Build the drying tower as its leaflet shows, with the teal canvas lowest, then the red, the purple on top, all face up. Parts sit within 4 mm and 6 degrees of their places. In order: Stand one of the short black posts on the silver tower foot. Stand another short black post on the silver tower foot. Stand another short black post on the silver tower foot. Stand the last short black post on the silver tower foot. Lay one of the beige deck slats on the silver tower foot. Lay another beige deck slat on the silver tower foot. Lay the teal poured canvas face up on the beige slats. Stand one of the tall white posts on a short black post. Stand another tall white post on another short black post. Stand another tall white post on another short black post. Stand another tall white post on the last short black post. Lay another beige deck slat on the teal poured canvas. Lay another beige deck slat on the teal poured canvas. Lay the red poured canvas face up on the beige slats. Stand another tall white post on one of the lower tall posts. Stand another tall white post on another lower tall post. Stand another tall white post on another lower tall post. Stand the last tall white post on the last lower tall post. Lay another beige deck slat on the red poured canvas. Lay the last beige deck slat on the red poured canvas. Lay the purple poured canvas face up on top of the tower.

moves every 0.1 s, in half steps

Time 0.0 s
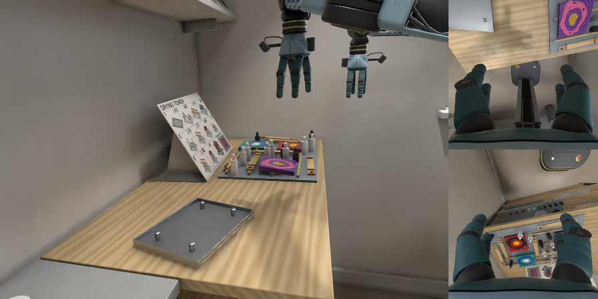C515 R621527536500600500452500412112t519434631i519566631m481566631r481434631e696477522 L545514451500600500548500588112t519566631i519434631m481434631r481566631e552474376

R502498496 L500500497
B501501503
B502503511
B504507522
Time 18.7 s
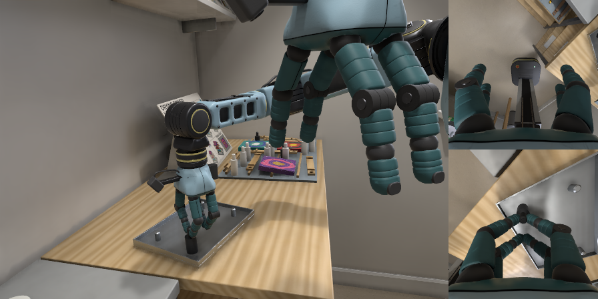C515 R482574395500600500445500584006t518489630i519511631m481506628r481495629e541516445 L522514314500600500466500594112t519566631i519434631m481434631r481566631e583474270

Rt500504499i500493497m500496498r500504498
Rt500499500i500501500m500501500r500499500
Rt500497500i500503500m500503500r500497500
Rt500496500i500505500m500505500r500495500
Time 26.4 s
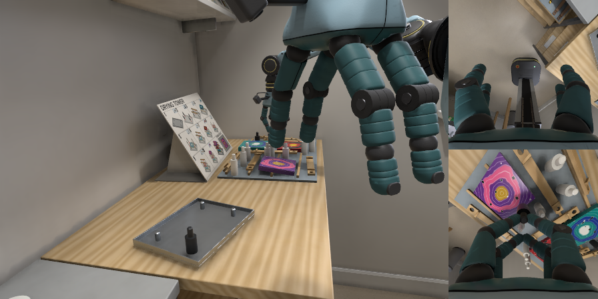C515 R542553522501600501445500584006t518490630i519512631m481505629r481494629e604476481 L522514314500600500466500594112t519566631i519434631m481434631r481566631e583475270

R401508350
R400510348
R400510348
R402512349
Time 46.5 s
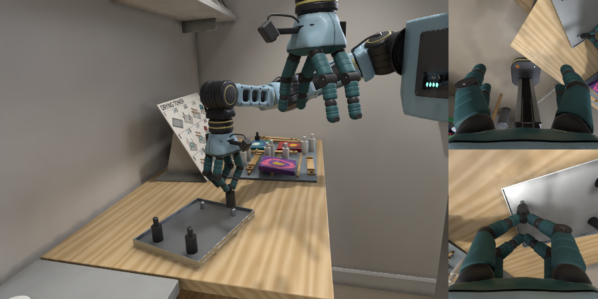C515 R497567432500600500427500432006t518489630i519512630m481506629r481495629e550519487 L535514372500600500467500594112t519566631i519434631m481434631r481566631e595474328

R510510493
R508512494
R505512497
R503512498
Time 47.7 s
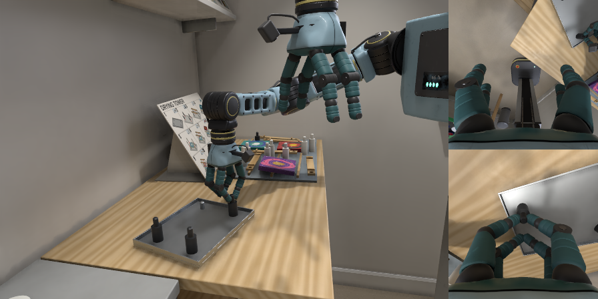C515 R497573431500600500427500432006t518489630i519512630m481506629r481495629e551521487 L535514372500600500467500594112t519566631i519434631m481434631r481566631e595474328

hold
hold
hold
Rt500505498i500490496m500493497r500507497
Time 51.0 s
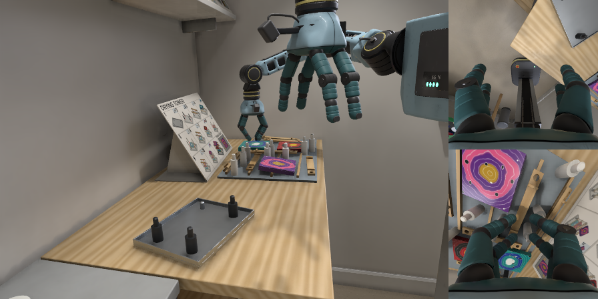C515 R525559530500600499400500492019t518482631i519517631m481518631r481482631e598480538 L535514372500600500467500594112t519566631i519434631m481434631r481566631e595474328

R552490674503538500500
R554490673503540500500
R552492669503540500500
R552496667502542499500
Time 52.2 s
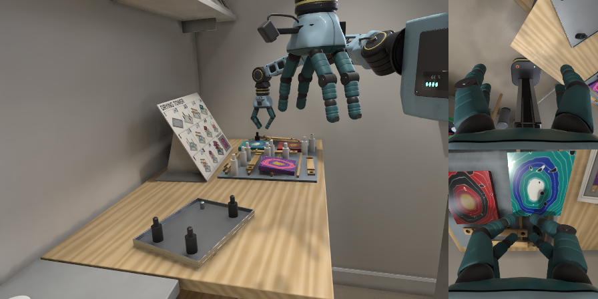C515 R542563591500600500404500529019t518482631i519517631m481518631r481482631e595487539 L534514372500600500467500594112t519566631i519434631m481434631r481566631e595474328

hold
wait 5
R503498498
hold
hold
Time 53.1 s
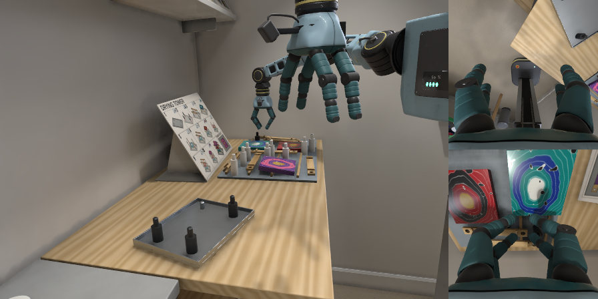C515 R542563591500600501404500529019t518482631i519517631m481518631r481482631e595487539 L535514372500600500467500594112t519566631i519434631m481434631r481566631e595474328

R503498498 B499496500
B498486500
B496472500
B494462501
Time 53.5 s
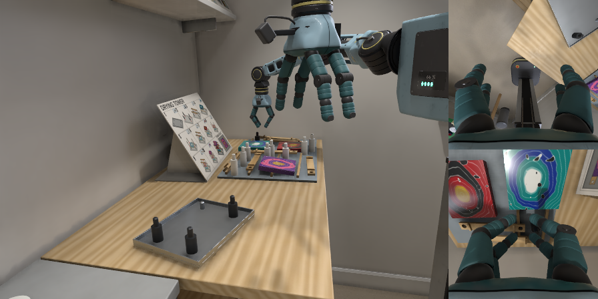C515 R541562597500600501404499529019t518482631i519517631m481518631r481482631e594487544 L533514378500600501467500594112t519566631i519434631m481434631r481566631e594474333

B493458501
B494462500
B496472500
B498487500
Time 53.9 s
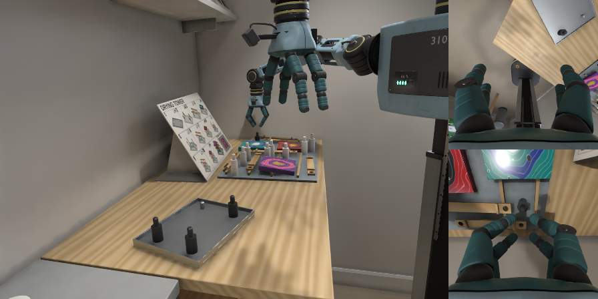C515 R538564613500600500404500529019t518482631i519517631m481518631r481482631e592487559 L530513395500600499467501594112t519566631i519434631m481434631r481566631e591474348

hold
hold
R504496495500500500500
hold
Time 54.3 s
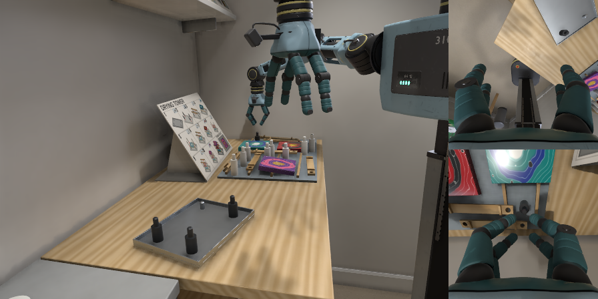C515 R538562611500600501404499529019t518482631i519517631m481518631r481482631e592487560 L531514392500600500467500594112t519566631i519434631m481434631r481566631e592474348

hold
hold
hold
hold
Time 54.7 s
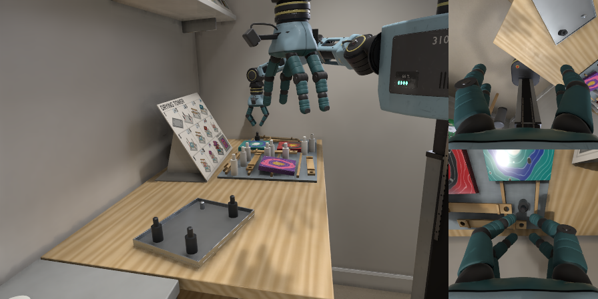C515 R538563612500600500404500529019t518482631i519517631m481518631r481482631e591487560 L531514393500600500467500594112t519566631i519434631m481434631r481566631e591474348

R503512498
R503532500
R501548502
R500552500
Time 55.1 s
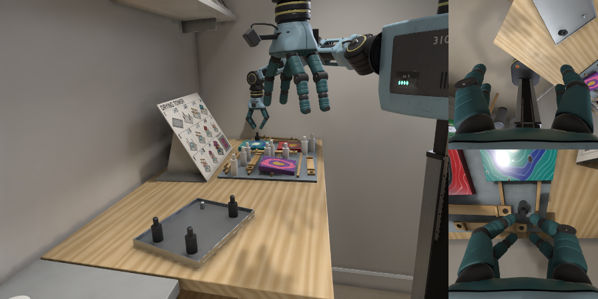C515 R538567612500600500404500528019t518482631i519517631m481518631r481482631e590489560 L531514393500600500467500594112t519566631i519434631m481434631r481566631e591474349

R502546499
R502536496
R503522498
hold
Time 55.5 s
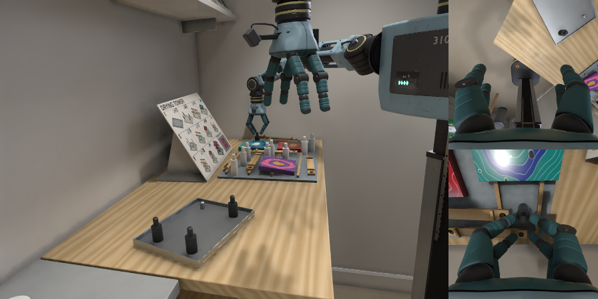C515 R538573612500600500404500529019t518482631i519517631m481518631r481482631e588492559 L531514393500600500467500594112t519566631i519434631m481434631r481566631e591474348

hold
Rt500505500i500496500m500496500r500504500
hold
Rt500505500i500496500m500496500r500504500
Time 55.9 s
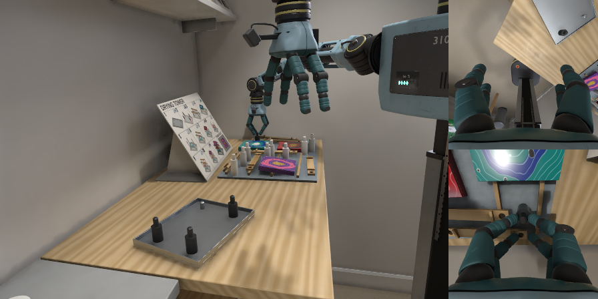C515 R538574612500600500404500529014t518485631i519515631m481515631r481484631e587492559 L531514393500600500467500594112t519566631i519434631m481434631r481566631e591474348

Rt500505500i500496500m500496500r500504500
Ri500496500m500496500r500504500
Rt500503499i500496499m500497499r500503499
Rt500507496i500489495m500491496r500509496
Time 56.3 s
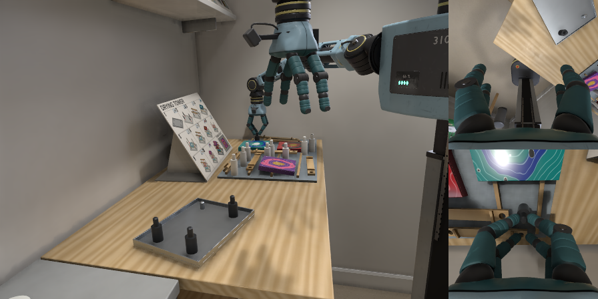C515 R538574612500600500404500529009t518488631i519513631m481511630r481489630e588492559 L531514393500600500467500594112t519566631i519434631m481434631r481566631e591474348

Rt500511494i500482491m500485492r500515492
Ri500481491m500485493r500515493
Rt500512495i500481491
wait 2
R502474496
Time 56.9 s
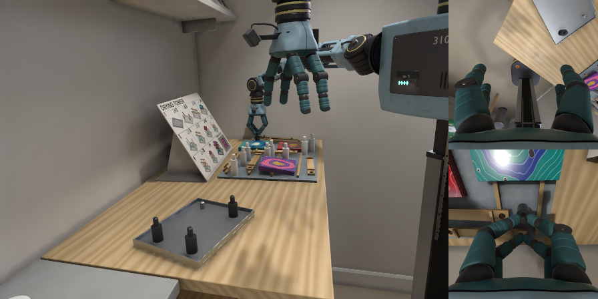C515 R538574612500600500404500529006t518490630i519512630m481506628r481494628e588492559 L531514393500600500467500594112t519566631i519434631m481434631r481566631e591474348

R499450488
R489420461
R480406426
R466414387
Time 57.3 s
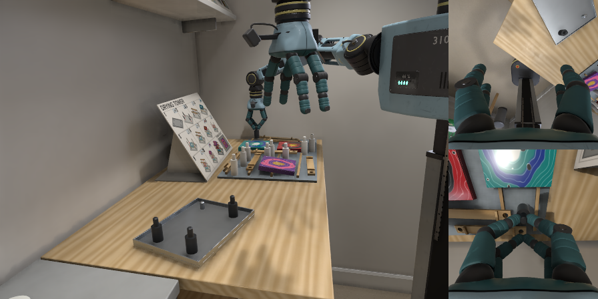C515 R536565608500600501404500529006t518490630i519512630m481506628r481494628e592486560 L531514393500600500467500594112t519566631i519434631m481434631r481566631e591474348

R455432358
R450452339
R446464330
R446468327
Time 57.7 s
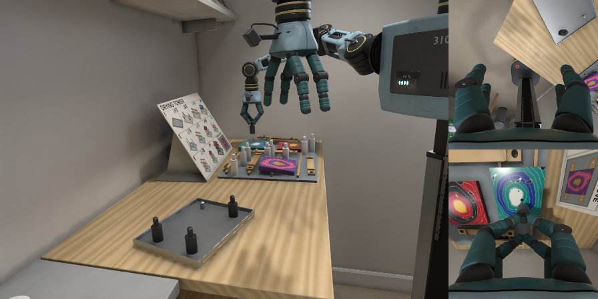C515 R529556586500600502404500529006t518490630i519512630m481506628r481494628e598478559 L531514393500600500467500594112t519566631i519434631m481434631r481566631e591474349

R445470326
R447472325
R445476323
R445480323
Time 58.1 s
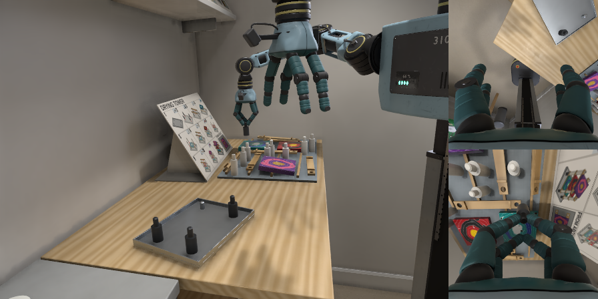C515 R520552560500600502404500528006t518490630i519512630m481506628r481494628e595478559 L531514393500600500467500594112t519566631i519434631m481434631r481566631e591474349

R444484324
R445488326
R445490326
R446494327
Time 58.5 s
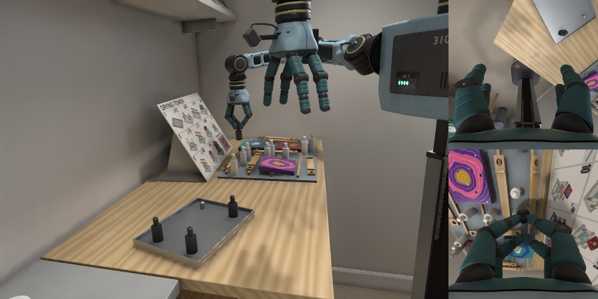C515 R512550534501600501404500528006t518490630i519512630m481506628r481494628e584489558 L531514393500600500467500594112t519566631i519434631m481434631r481566631e591474349

R445498326
R445502326
R447506325
R445508323e393578384
